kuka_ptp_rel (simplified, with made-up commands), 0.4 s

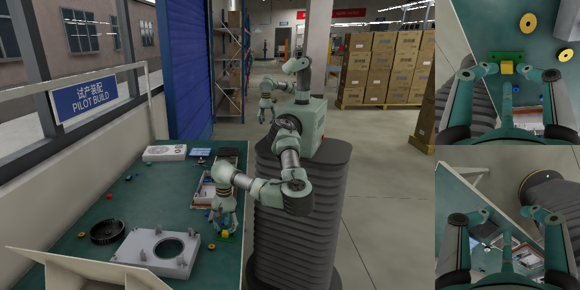R joints 105 75 -84 132 -119 128 65, 324 -343 1048, 0 0 -100, -63 78 0, 53, tips 0 -34 147, 30 17 147, -30 17 147. L joints 110 122 -118 135 -140 110 25, 162 493 866, 0 0 -100, 70 71 0, 37, tips 0 27 147, 23 -13 146, -23 -13 146. Torso joints 356. Base. Camera -269 1241 1545, 48 -80 -36, -86 -50 -3

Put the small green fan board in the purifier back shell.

R: PTP_REL {A1 -0.13, A2 0.06, A3 -0.03, A4 0.06, A5 -0.03, A6 -0.17, A7 0.07}
L: PTP_REL {A1 1.81, A2 0.59, A3 -3.98, A4 -0.91, A5 -1.70, A6 -1.66, A7 0.25}
L: GRIP(36.9)
SET_torso({t1 0.9})
